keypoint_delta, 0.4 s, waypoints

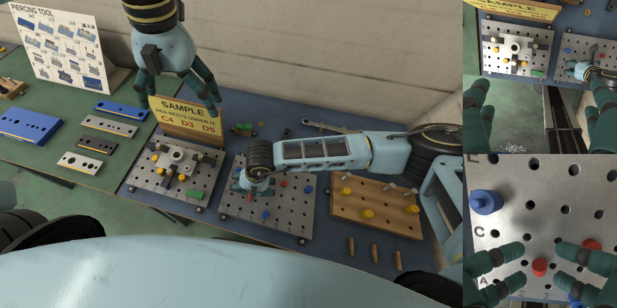R 65 596 198, 0 100 0, 99 0 -15, 28, tips 19 -22 108, 19 23 108, -19 22 108, -19 -22 108. L -95 258 260, 0 100 0, 99 0 -15, 112, tips 19 66 131, 19 -66 131, -19 -66 131, -19 66 131. Base. Camera 634, 0 87 49, 100 0 0

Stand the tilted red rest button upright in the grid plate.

R500520500496501500505501498t500499501i500500501m500501501r500499501 L500500500 B500500500
